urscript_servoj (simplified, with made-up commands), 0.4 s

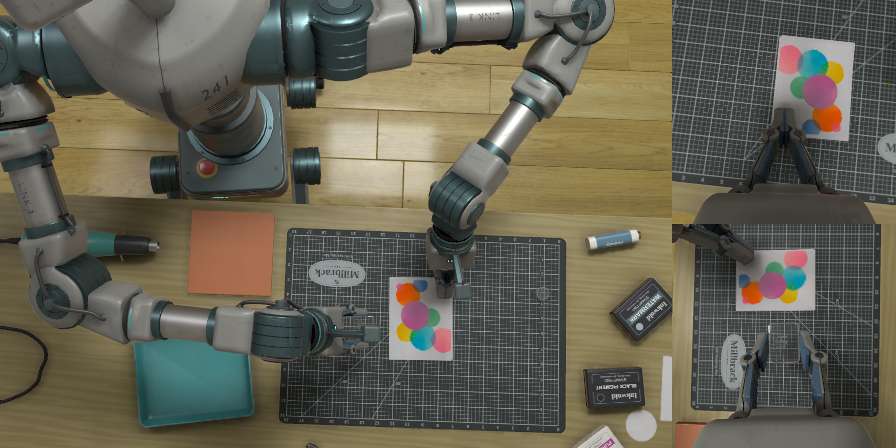R joints 78 -4 -74 82 -109 71 -7, 462 239 824, 2 53 -84, 100 -4 0, 38. L joints -46 78 38 138 -133 58 48, 406 392 782, 57 0 -82, -2 -100 -1, 0. Torso joints 233. Base. Camera 424 192 2068, -11 2 -99, 6 100 1
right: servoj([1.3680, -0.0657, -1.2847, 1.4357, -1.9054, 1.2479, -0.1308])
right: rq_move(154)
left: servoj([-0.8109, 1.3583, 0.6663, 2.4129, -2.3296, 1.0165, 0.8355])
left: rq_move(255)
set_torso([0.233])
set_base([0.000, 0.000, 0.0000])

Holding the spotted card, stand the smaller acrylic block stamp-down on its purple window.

right: servoj([1.3822, -0.2969, -1.3484, 1.2419, -2.0806, 1.1916, 0.1604])
right: rq_move(178)
left: servoj([-0.8122, 1.3633, 0.6565, 2.4046, -2.3318, 1.0062, 0.8383])
left: rq_move(254)
set_base([0.000, 0.000, -0.0001])
